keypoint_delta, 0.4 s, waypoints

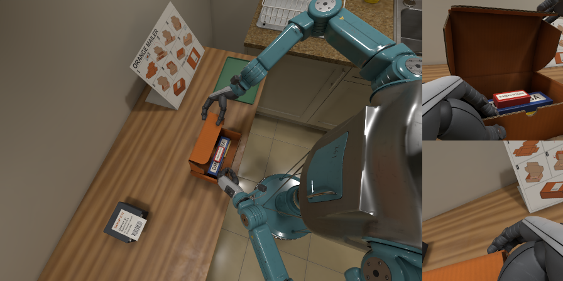R -44 653 355, -34 48 -81, -72 41 55, 58, tips 16 11 125, 21 81 126, 4 86 125. L 22 808 190, 13 71 70, 94 15 -32, 0, tips 16 -43 123, 21 -55 125, 6 -54 124. Base. Camera 1762, -6 92 38, 100 7 0

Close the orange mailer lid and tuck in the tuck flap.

R528510489473514513476476506t499506500i500494500m500501500 L500504499505502497497501500t493477488i499517492m499514492 B500500500
